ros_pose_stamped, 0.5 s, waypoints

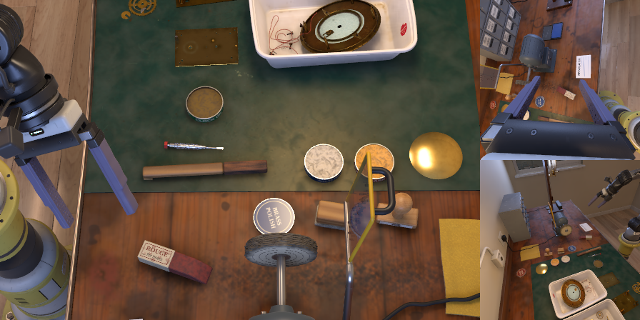R 298 -140 281, 34 -52 -78, -93 -5 -37, 80. Camera 515 -478 1146, -5 42 -91, 100 1 -5
pose: {position: {x: 0.2980, y: -0.1399, z: 0.2810}, orientation: {x: 0.647, y: -0.687, z: 0.325, w: 0.057}}
gripper: {position: 0.0800}

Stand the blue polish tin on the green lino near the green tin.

pose: {position: {x: 0.4180, y: -0.0621, z: 0.2188}, orientation: {x: 0.795, y: -0.462, z: 0.390, w: 0.048}}
